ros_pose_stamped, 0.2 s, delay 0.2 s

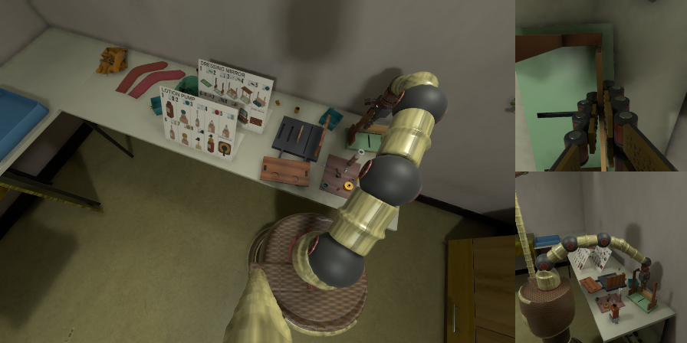R 706 -383 88, 1 1 -100, 99 -12 1, 4. Base. Head 2 67. Camera 40 187 986, 39 1 -92, 3 -100 0
pose: {position: {x: 0.7057, y: -0.3833, z: 0.0875}, orientation: {x: 0.748, y: 0.663, z: 0.007, w: 0.000}}
gripper: {position: 0.0045}
base: {forward: 0.0000, left: 0.0000, turn_left: 0.000}
head: {pan: 0.028, tilt: 1.166}

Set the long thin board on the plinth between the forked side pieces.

pose: {position: {x: 0.7053, y: -0.3836, z: 0.0766}, orientation: {x: 0.748, y: 0.663, z: 0.007, w: 0.002}}
gripper: {position: 0.0000}
base: {forward: 0.0000, left: -0.0002, turn_left: 0.000}
